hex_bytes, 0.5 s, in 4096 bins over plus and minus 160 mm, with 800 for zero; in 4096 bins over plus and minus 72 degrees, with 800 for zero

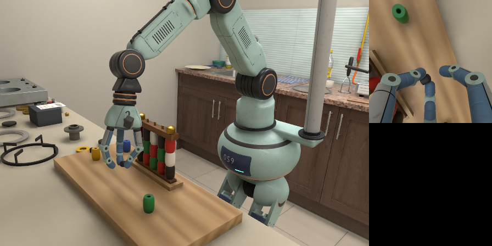R -155 338 685, -5 97 -22, -98 -1 20, 22, tips 0 -18 147, 22 13 146, -13 6 145. Base. Camera 450, 1 31 95, 100 -4 0

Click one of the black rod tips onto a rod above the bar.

83B83480582E93E637F32800800800800800800800800800800800800
